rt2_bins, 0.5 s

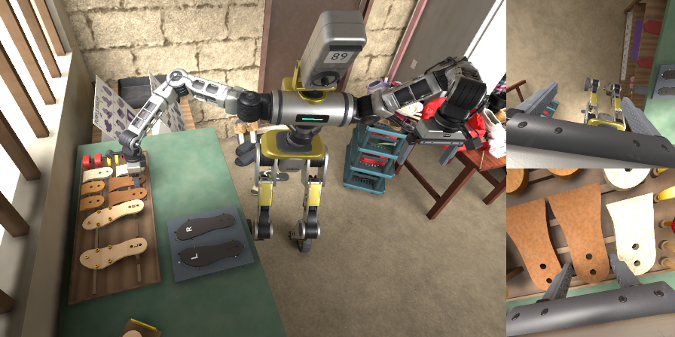R 126 -672 810, 2 -8 -100, -97 -25 0, 65. L 412 231 1230, 0 0 -100, 0 -100 0, 110. Base. Camera 983 -289 1787, -69 7 -72, 4 100 6

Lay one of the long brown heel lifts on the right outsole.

0 128 128 128 128 128 128 135 128 128 128 128 128 128 0 128 128 128
